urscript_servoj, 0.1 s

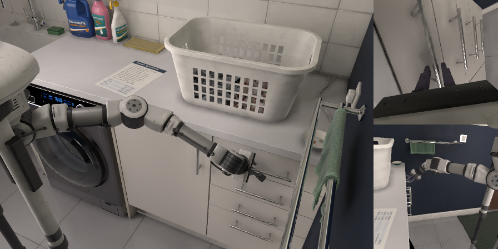R joints 45 90 116 50 -58 -67 -16, 646 -668 35, 69 -20 -69, -71 0 -71, 27. Torso joints 587. Camera -216 -797 906, 71 34 -62, 42 -91 0
servoj([0.7929, 1.5740, 2.0189, 0.8664, -1.0116, -1.1660, -0.2845])
rq_move(192)
set_torso([0.587])

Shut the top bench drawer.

servoj([0.7943, 1.5729, 2.0188, 0.8673, -1.0124, -1.1660, -0.2850])
rq_move(179)
